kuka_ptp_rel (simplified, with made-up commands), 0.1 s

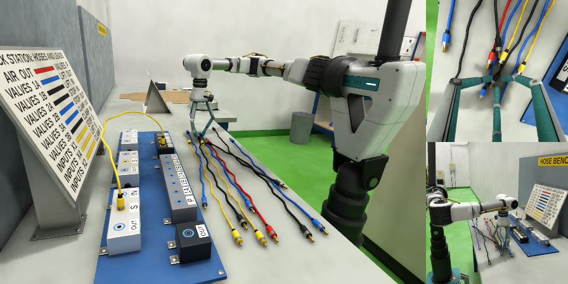R joints 110 84 -104 105 -89 90 -149, 445 -430 27, 0 0 -100, 98 -18 0, 25, tips 0 -19 199, 16 9 199, -16 9 199. Torso joints 274. Base. Camera 682 523 354, -29 -89 -35, -96 29 6

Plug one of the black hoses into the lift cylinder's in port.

PTP_REL {A1 0.12, A2 -0.05, A3 0.27, A4 -0.05, A5 0.12, A6 0.38, A7 0.00}
GRIP(24.2)
